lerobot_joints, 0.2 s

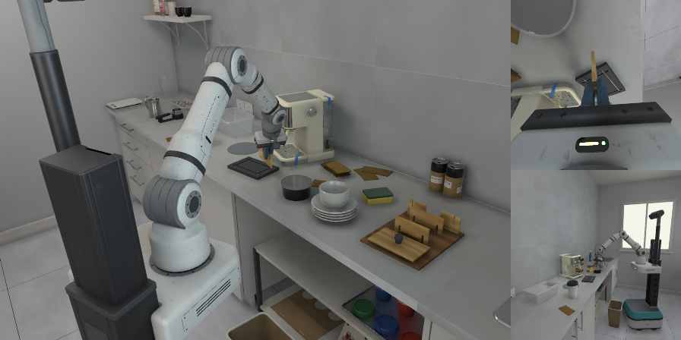R joints -8 44 88 34 33 -67, 720 164 127, 27 34 -90, -76 65 2, 4. Torso joints 520. Base. Camera -544 -682 758, 74 53 -41, 56 -83 -6
{"j1.pos": -8.4, "j2.pos": 44.4, "j3.pos": 88.0, "j4.pos": 33.6, "j5.pos": 32.6, "j6.pos": -66.6, "grip.pos": 4, "t1.pos": 519.9, "forward.pos": 0.0, "left.pos": 0.0, "turn_left.pos": 0.0}

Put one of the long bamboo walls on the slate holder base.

{"j1.pos": -10.1, "j2.pos": 49.3, "j3.pos": 81.8, "j4.pos": 37.4, "j5.pos": 36.3, "j6.pos": -76.4, "grip.pos": 0, "t1.pos": 519.9, "forward.pos": 0.0, "left.pos": 0.0, "turn_left.pos": 0.0}
